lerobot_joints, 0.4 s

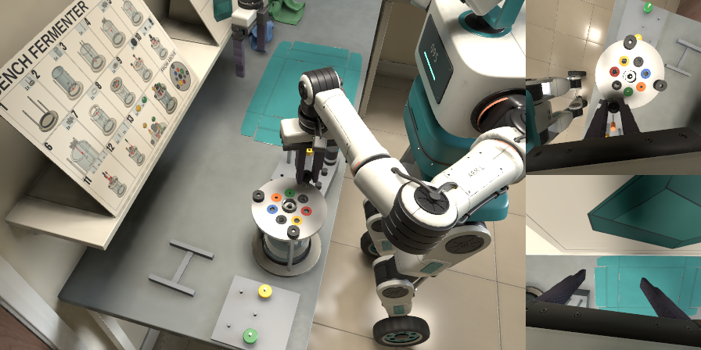R joints 103 37 -97 76 -80 94 -118, 550 -240 232, 0 0 -100, -39 -92 0, 128. L joints 101 44 -92 113 -81 92 -11, 409 169 209, 1 0 -100, 99 16 1, 24. Torso joints 386. Base. Camera 500 791 973, 1 -63 -77, -100 -2 0
{"right_j1.pos": 103.1, "right_j2.pos": 36.9, "right_j3.pos": -96.7, "right_j4.pos": 75.8, "right_j5.pos": -80.1, "right_j6.pos": 93.6, "right_j7.pos": -118.5, "right_grip.pos": 100, "left_j1.pos": 101.2, "left_j2.pos": 43.9, "left_j3.pos": -92.5, "left_j4.pos": 113.2, "left_j5.pos": -80.9, "left_j6.pos": 91.7, "left_j7.pos": -11.2, "left_grip.pos": 19, "t1.pos": 386.3, "forward.pos": 0.0, "left.pos": 0.0, "turn_left.pos": 0.0}

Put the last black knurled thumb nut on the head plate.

{"right_j1.pos": 103.1, "right_j2.pos": 36.9, "right_j3.pos": -96.7, "right_j4.pos": 75.7, "right_j5.pos": -80.1, "right_j6.pos": 93.7, "right_j7.pos": -118.5, "right_grip.pos": 100, "left_j1.pos": 100.8, "left_j2.pos": 44.5, "left_j3.pos": -92.6, "left_j4.pos": 114.2, "left_j5.pos": -80.8, "left_j6.pos": 91.4, "left_j7.pos": -10.9, "left_grip.pos": 9, "t1.pos": 386.0, "forward.pos": 0.0, "left.pos": 0.0, "turn_left.pos": 0.0}
